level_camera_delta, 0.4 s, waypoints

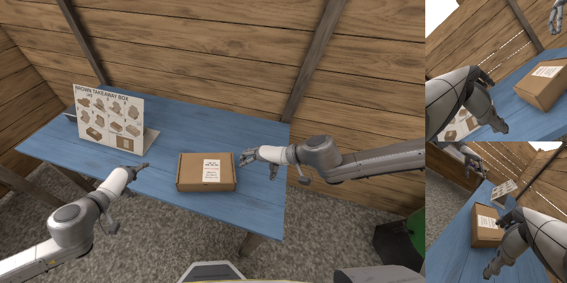R 163 565 335, -15 99 4, -86 -15 49, 104, tips 9 -10 133, 25 111 135, 7 113 135, -11 113 131. L -258 570 301, 17 86 47, -29 50 -82, 66, tips 10 5 134, 16 -107 135, 7 -47 80, -11 -44 72. Base. Camera 763, 0 76 65, 100 0 0

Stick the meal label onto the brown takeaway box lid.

R532490494500509503500t500500500i500501500m500500500r500500500 L500500500500500500507t499505499i500495500m500500500r500500500 B500500500
